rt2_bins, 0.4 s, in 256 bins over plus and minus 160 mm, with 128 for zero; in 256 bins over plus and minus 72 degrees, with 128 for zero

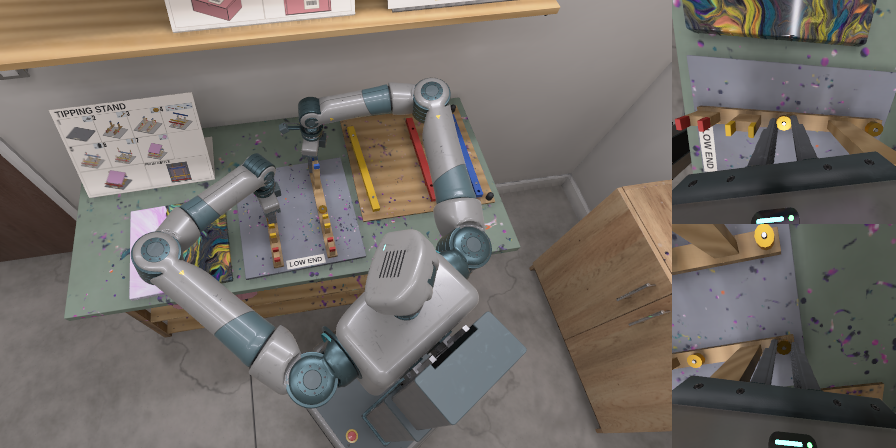R 645 -204 48, 0 1 -100, 70 -71 0, 25. L 573 25 50, 0 0 -100, 97 -25 0, 25. Base. Camera -43 283 1228, 35 -30 -89, -63 -77 1

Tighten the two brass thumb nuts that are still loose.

0 129 128 128 127 128 42 255 128 128 128 128 128 44 255 128 128 128
